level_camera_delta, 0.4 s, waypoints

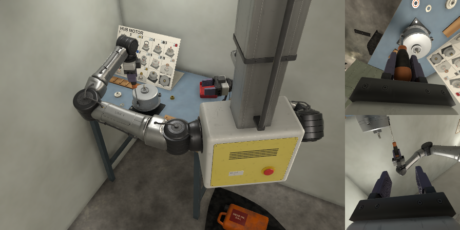R 122 914 1132, -99 0 -10, 10 0 -99, 56. L -226 853 1153, 0 100 0, 1 0 100, 29. Base. Camera 1922, -3 69 72, 100 4 0

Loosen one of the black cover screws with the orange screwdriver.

R500500500 L501502497500390500494 B500500500
